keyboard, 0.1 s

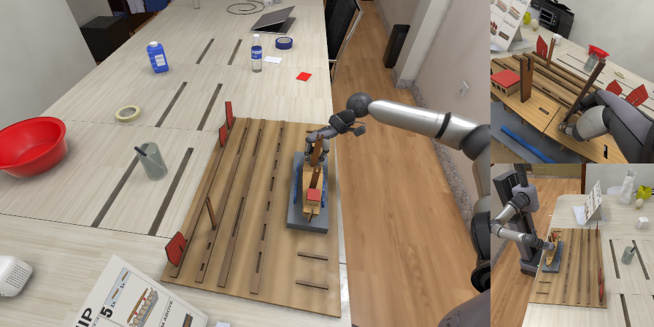R 181 583 549, -10 90 -42, -98 -1 21, 6, tips 13 26 105, 13 52 106, 6 38 53, -8 37 47. Base. Camera 711, -4 73 69, 100 5 0

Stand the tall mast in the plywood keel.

> thumb 0 -3 1 index 0 3 1
